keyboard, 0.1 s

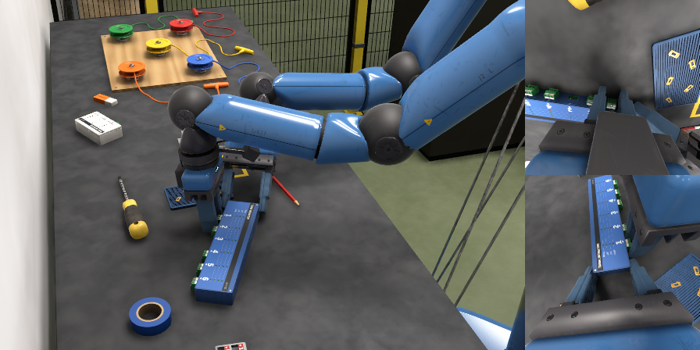R -33 696 973, -12 71 -70, -99 0 17, 60. L -89 700 932, 12 99 -2, 17 0 99, 25. Base. Camera 1565, 0 54 84, 100 0 0

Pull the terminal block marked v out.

R> x10 L> x24
